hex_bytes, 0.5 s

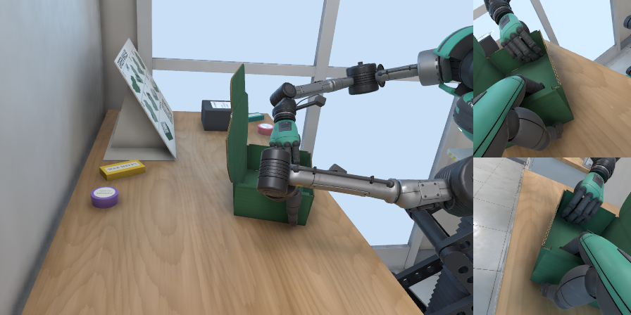R 190 436 921, 22 95 -22, -19 -18 -97, 7, tips 15 34 124, 21 55 124, 4 56 124, -12 56 120, -29 60 109. L 156 438 694, 25 96 15, -10 17 -98, 20, tips 15 -37 123, 21 -71 125, 4 -73 125, -13 -73 121, -29 -78 109. Base. Camera 454, 3 41 91, 100 -8 0

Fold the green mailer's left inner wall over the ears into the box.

7FD7FB819800800800FFF8008008008008008008008008007FC81B80480080080080980A81D800800800D39800800800800800800800800800800800800800800800800800800
